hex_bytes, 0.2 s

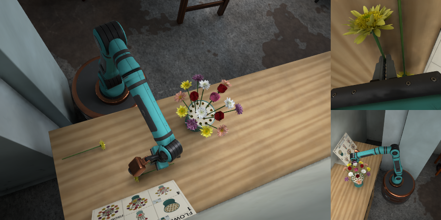R 57 1138 155, -31 94 -11, 35 0 -94, 4. Base. Camera 1968, 10 92 37, 99 -11 0

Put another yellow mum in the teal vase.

7477CC5F38457D66CEF21800800800
